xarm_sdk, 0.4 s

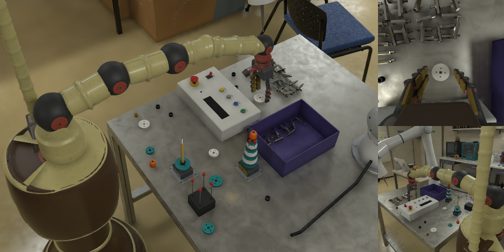R 907 110 37, 10 1 -100, 12 -99 0, 72. Base. Camera 39 -1154 1498, 25 62 -74, 92 -39 -1
arm.set_servo_cartesian([906.7, 109.7, 37.1, 179.8, -5.5, 6.7])
arm.set_gripper_position(465)
base.move(0.0, 0.0, 0.0)

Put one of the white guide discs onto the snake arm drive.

arm.set_servo_cartesian([908.4, 110.5, 25.9, 179.8, -5.5, 6.7])
arm.set_gripper_position(323)
